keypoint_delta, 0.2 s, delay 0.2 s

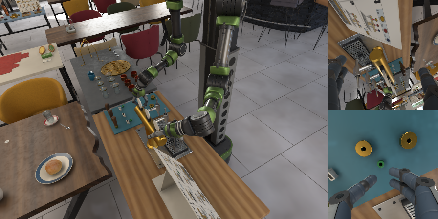R -243 933 1136, 3 100 0, 100 -3 6, 21, tips 0 -20 146, 12 18 147, -12 18 146. L -52 710 614, -37 84 40, -93 -35 -11, 126, tips 0 75 146, 12 -74 147, -12 -74 147. Base. Camera 1003, -5 66 75, 100 8 0

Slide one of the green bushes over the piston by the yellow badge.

R497525506501500501492502499t500500500i500501500m500499500 L500500500t500500499i500500500m500499500 B500500500
